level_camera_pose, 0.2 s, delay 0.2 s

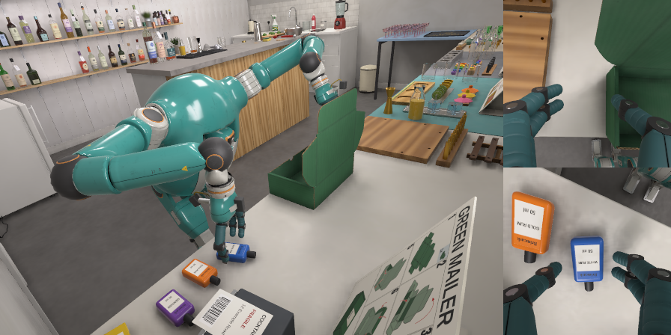R -101 485 540, 0 100 0, 27 0 96, 68, tips 0 -43 146, 12 42 147, -12 41 147. L 266 386 974, 37 86 -35, -66 -2 -75, 65, tips 0 41 145, 12 -41 147, -12 -40 147. Base. Camera 1326, -5 47 88, 99 11 0
R475621385500600500527500596068t500500500i500500500m500500500 L566597494537586465434498425065t500500500i500500500m500500500 B500500500

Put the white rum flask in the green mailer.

R475627385500600500527500596068
